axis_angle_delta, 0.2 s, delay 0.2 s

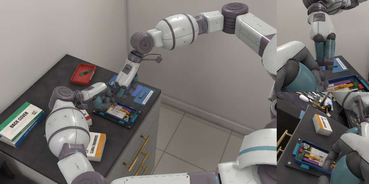R 673 -118 946, 1 4 -100, 21 98 4, 4, tips 24 41 134, 27 76 135, 9 55 92. L 705 -50 943, -46 -31 -83, -7 95 -31, 0, tips 30 -55 100, 26 -60 154, 8 -54 93. Base. Camera 218 628 1911, 32 -60 -73, -88 -47 0

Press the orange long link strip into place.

right position: -1.5 6.2 -1.5; rotation: 0.18 -0.02 0.98 5.3; thumb: 0.0 0.0 0.0; index: 0.0 0.0 0.0; middle: 0.0 0.0 0.0
left position: 0.1 0.0 -0.1; rotation: 0.96 -0.17 0.24 0.2; thumb: 0.0 -0.1 0.0; index: 0.0 0.1 0.0; middle: 0.1 0.0 0.0
base: 0.0 0.0 0.0
